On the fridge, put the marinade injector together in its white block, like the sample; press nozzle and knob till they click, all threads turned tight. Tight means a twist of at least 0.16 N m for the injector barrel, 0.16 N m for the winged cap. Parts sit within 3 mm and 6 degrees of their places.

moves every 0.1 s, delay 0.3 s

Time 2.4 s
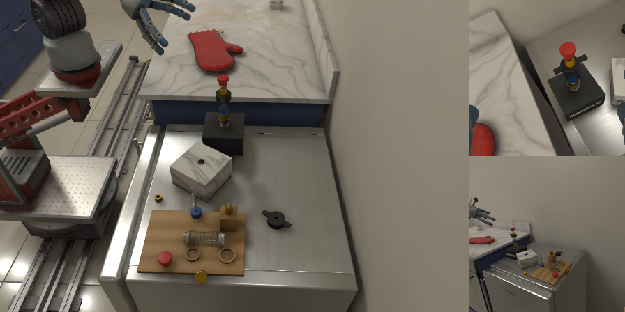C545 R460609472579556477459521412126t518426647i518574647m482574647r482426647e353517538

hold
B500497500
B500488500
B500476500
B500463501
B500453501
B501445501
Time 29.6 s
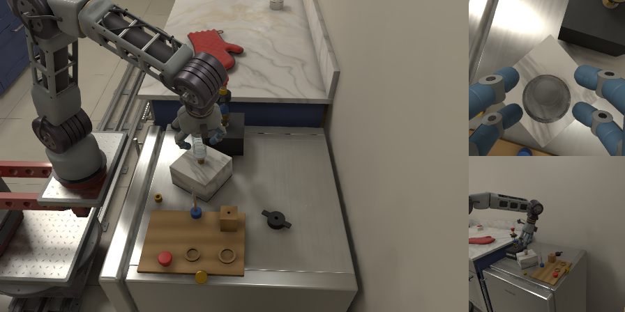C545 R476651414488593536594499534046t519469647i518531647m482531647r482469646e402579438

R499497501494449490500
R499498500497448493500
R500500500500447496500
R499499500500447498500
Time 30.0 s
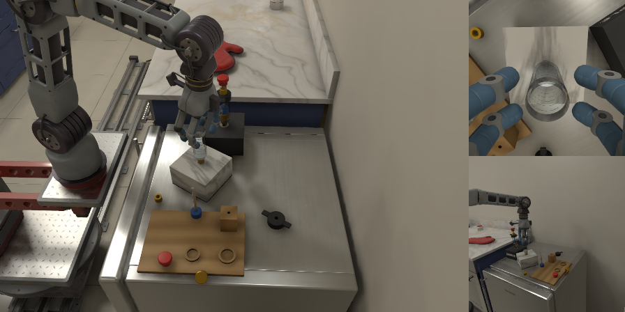C545 R476649415493600504549500587046t519469647i518531647m482531647r482469646e393575447

R500501500500449500500
R500500500500453500500
R500500500500460500500
R500500500500468500500
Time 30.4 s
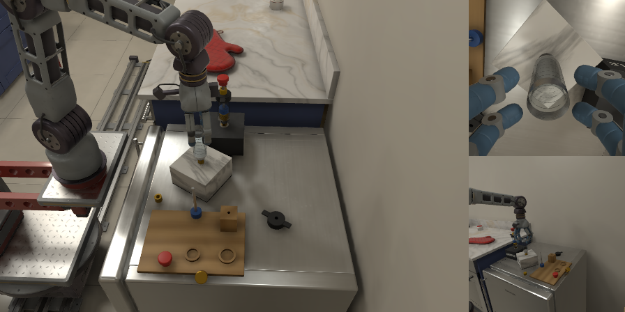C545 R476648415500600500474500597046t519469647i518531647m482531647r482469646e388574449

R500500500500481501500
hold
hold
hold
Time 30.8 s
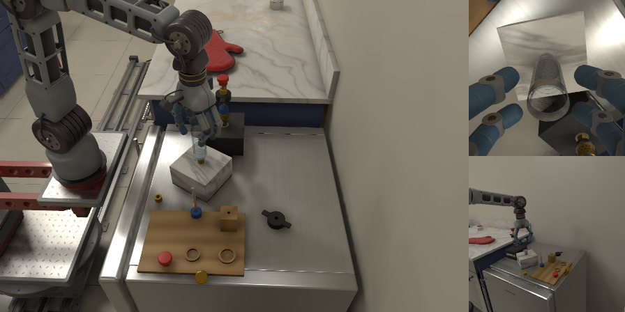C545 R475648415500600500424500566046t519469647i518531647m482531647r482469646e388574449

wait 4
R499499500t500503500i500496500m500496500r500503500
R499498500t500507500i500492500m500492500r500507500
Rt500510500i500490500m500490500r500510500
Rt500511500i500489500m500489500r500511500
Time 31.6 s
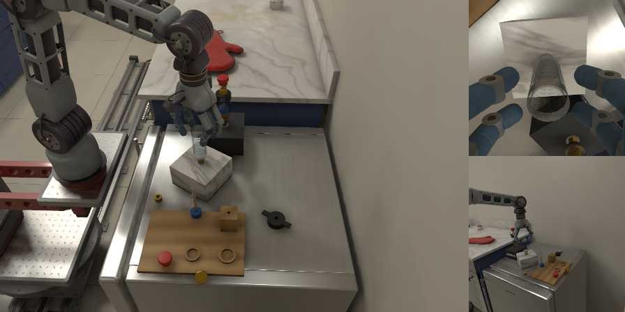C545 R476648415499600500421500561046t519469647i518531647m482531647r482469646e389574449

Rt500505500i500494500m500494500r500511500
Rt500505500i500494500m500494500r500505500
Rt500501500i500498499m500498499r500501500
Rt500508497i500487495m500487495r500511495
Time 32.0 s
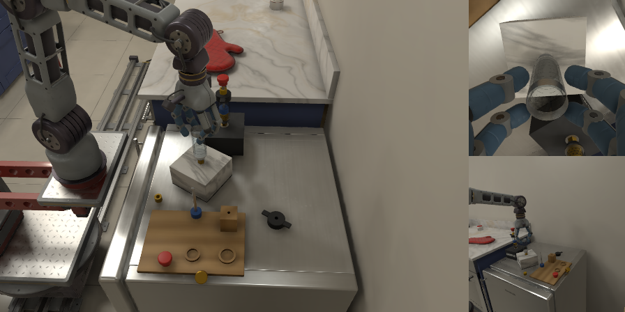C545 R475647415499600500421500561026t519480647i518521647m482521647r482478647e388574449

Rt500516492i500476488m500475488r500524488
Rt500518491i500474487m500473486r500527486
Rt500512495i500482492m500480491r500521491
Rt499511495i500482491m500480490r500521490
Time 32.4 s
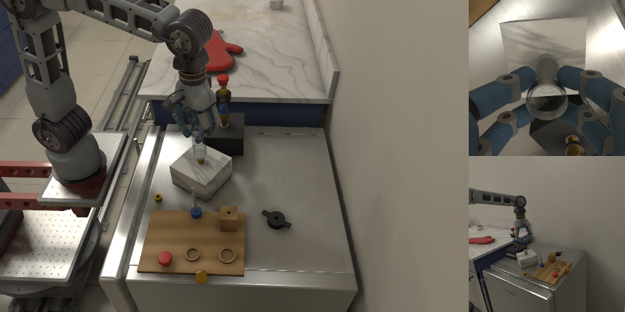C545 R475647415499600500421500561014t519485646i518515646m482516646r482484646e388574449

Rm500480491r500521491
R500499500500504499500i500483492m500481491
R500499500500523500500r500520491
R500499500500543500500
R500499500500553500500
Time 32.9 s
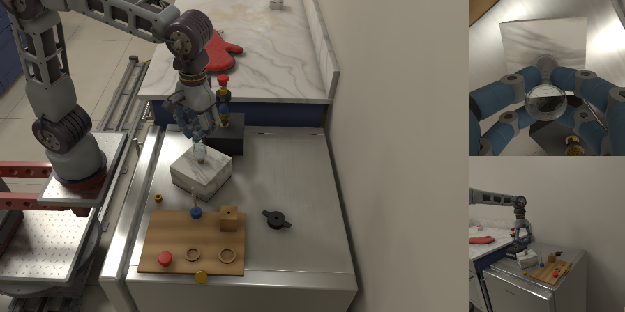C545 R475648415499600500421500561006t519488644i518511644m482513645r482485645e388574449

R500499500500556500500
R500499500501557500500
R500499500501556500500t499513494i500480490m500477489r500524489
R499499500500556500500t499515493i500477488m500475487r500527487
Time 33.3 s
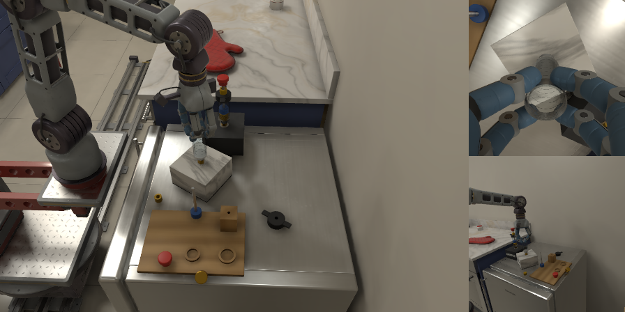C545 R475648415499600500461500592006t519488644i518511644m482513645r482485645e388574449

R499499499500556500500t499513493i500479489m500477488r500524488
R499499499500556500500t499510495i500483492m500481491r500520491
R499499500501556500500t499511495i500481491m500479490r500522490
R499499500501557500500t499513494i500479489m500476488r500524488
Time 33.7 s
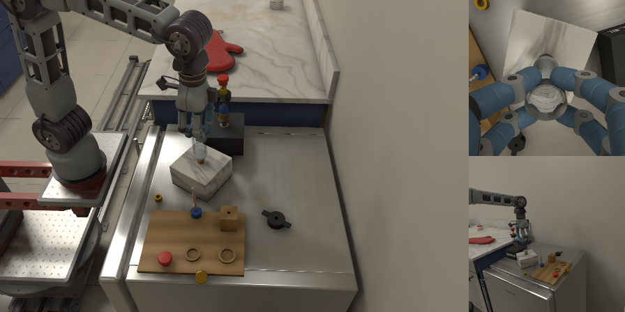C545 R475648415500600501541499591006t519489644i518511644m482513645r482486645e388574449

R499499499501557501500t499514493i500477488m500475487r500526487
R499499499500556501500i500478488r500525487
R499499500500556500500t499513494i500479489m500476488r500524488
R498499500500556500500
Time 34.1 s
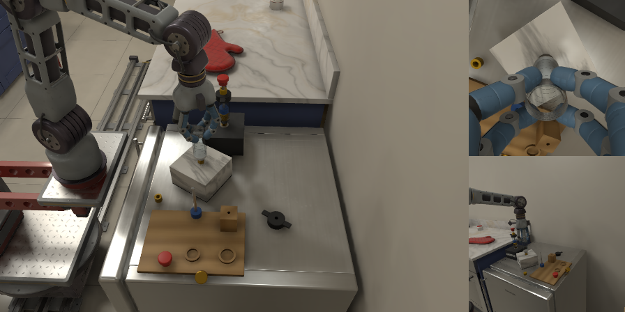C545 R476648415501600501595499532006t519489644i518511644m482513645r482486645e388574449

R498499500501556500500
R498499500501556500500t499512494i500480490m500477489r500522489
R498499500500556500500
R498499500500556501500t499511495i500481491m500479490r500521490
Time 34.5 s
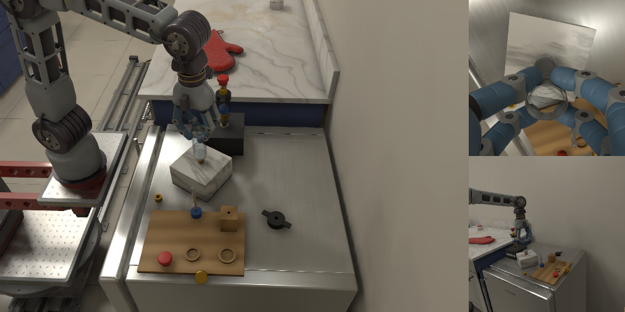C545 R476648415501600501588499453006t519489644i518511644m482513645r482486645e388574449

R499499500501557501500
R499499500501557500500t499510495i500482491
R498499500500556500500
R499499501500556500500
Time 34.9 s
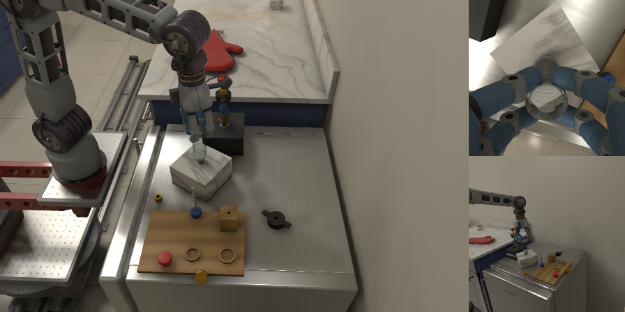C545 R476648415502600500526499403006t519489644i518511644m482513645r482486645e387574450

R499499501500556500500
R499499501501556500500m500480491r500520491
R499499501501556500500
R499499501500556500500
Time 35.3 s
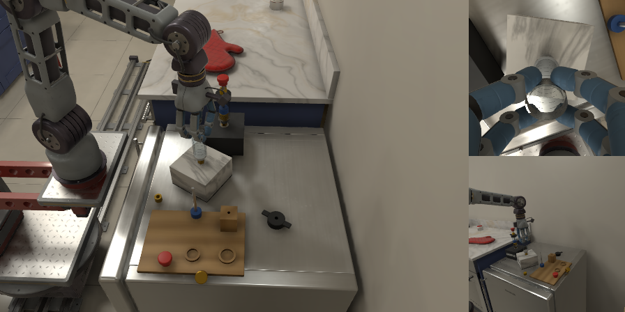C545 R476648414501600499446500416006t519489644i518511644m482513645r482486645e388574450

R499499501500553500500
R500498501500534500500
hold
hold
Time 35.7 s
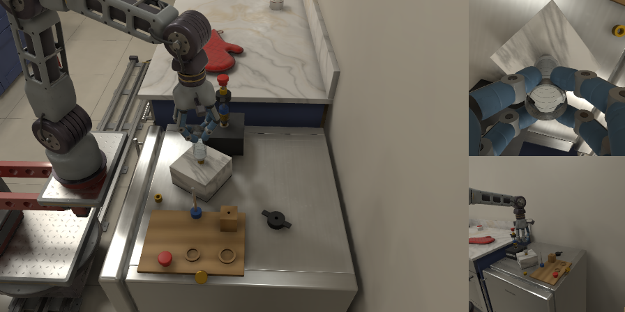C545 R475648414501600499402500481006t519489644i518511644m482513645r482486645e388574450

Rt499509496i500485493m500483492r500518492
Rm500482492r500519492
R499499500501500500500t499505498i500490496m500488495r500513495
R500499500501499501500t499496500i500502500m500500499r500501499
R500499500501499501500t499490502i500510502m500508501r500493501
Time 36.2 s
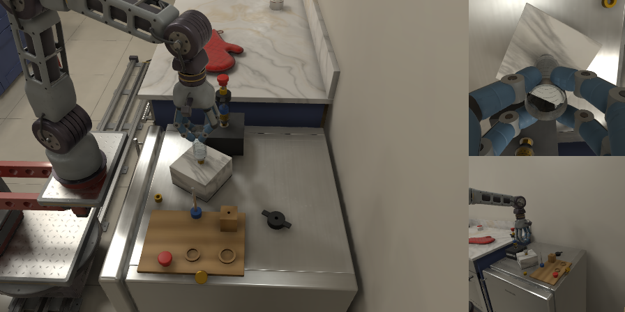C545 R475648415500600499401500511006t519489645i518511644m482513645r482485645e388574450

Rt499490502i500512502m500509502r500493501
R499499500500499500500t500491502i500511502m500509502r500493501
R500500500500495500500t500497501i500505501m500504501
R500500500500477500500t500500499i500501500m500501500r500499500
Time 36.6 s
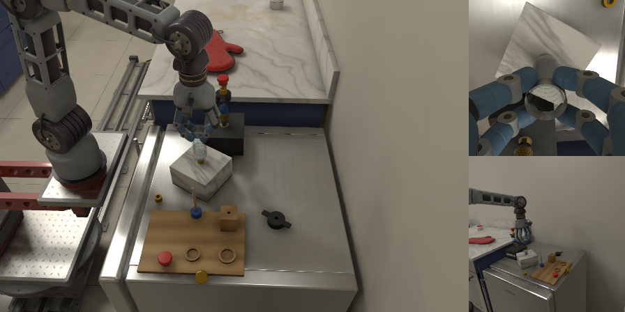C545 R475648415499600500401499510015t519484645i518514645m482516645r482483646e388574449

R500501500500459500500i500499500
R500500500500448500500t500501500
R500500500501445500500
R500500500501444500500
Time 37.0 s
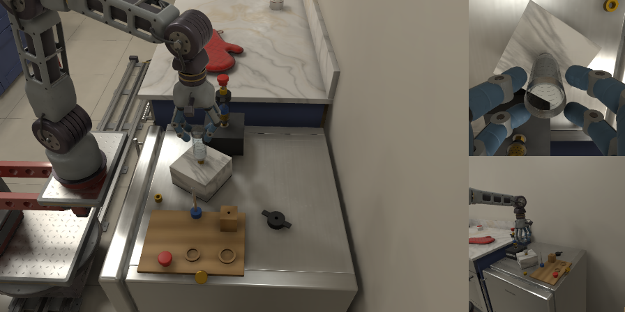C545 R475648415499600500400499496031t518476647i518524647m482523647r482477647e388574449

R500500500500444500500
R500500500500444499500
R500500500500444500500
R500500500500443500500
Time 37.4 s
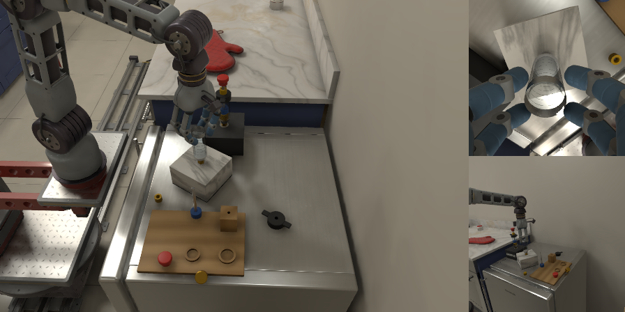C545 R475648415499600501432500427029t518477647i518523647m482523647r482477647e388574449

R500500500500443500500
R500500500500444500500
R500500500500444500500
R500500500501444500500
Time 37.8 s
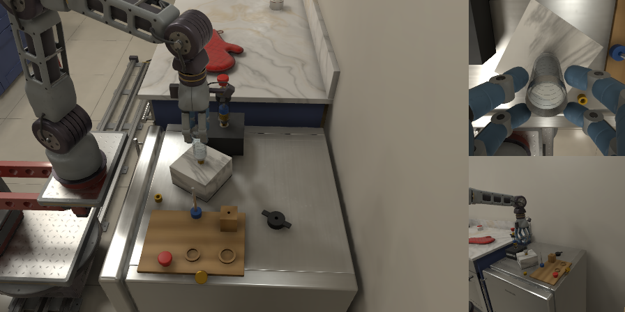C545 R475648415499600500508500400029t518477647i518523647m482523647r482477647e388574449

R500500500501444500500
R500500500500444500500
R500500500500443500500
R500500500500443500500
